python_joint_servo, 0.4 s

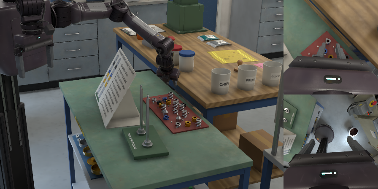R joints -19 142 48 117 -77 49 154, 396 -199 469, 0 0 -100, 0 -100 0, 110. L joints 85 74 -122 67 -62 -24 7, 367 707 112, -14 58 -80, 99 16 -5, 34. Torso joints 828. Base. Camera 1398 -1026 924, -53 75 -40, 82 58 0
right.servo_j([-0.338, 2.474, 0.837, 2.047, -1.336, 0.854, 2.695])
right.gripper.move(0.110)
left.servo_j([1.485, 1.286, -2.125, 1.175, -1.086, -0.417, 0.123])
left.gripper.move(0.034)
torso.move(0.828)
base.move(0.000, 0.000, 0.000)

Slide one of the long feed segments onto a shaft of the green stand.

right.servo_j([-0.337, 2.473, 0.836, 2.047, -1.337, 0.855, 2.695])
left.servo_j([1.352, 1.168, -2.120, 0.967, -1.083, -0.372, 0.293])
